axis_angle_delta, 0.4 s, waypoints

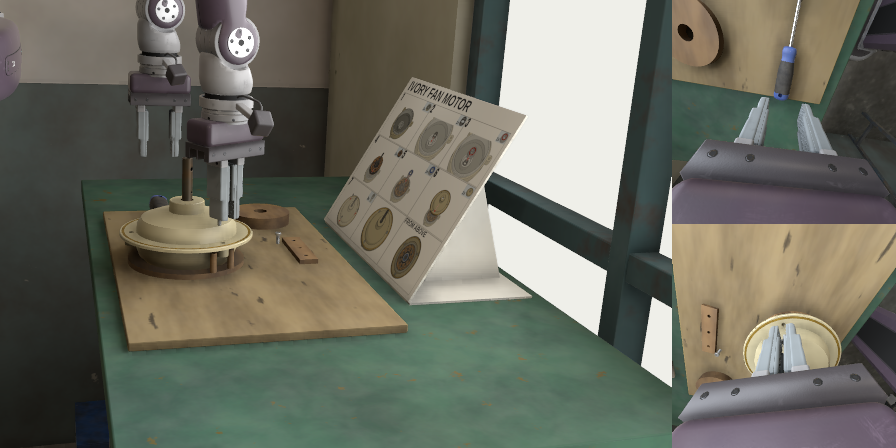R 407 -66 925, 0 0 -100, -87 -50 -1, 9. L 354 252 945, -1 0 -100, -100 0 1, 40. Base. Camera 199 -1208 1238, 29 92 -27, 96 -29 6

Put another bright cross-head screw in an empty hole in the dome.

right position: 0.4 -0.3 -0.9; gripper: 0.0
left position: 0.0 0.0 0.0
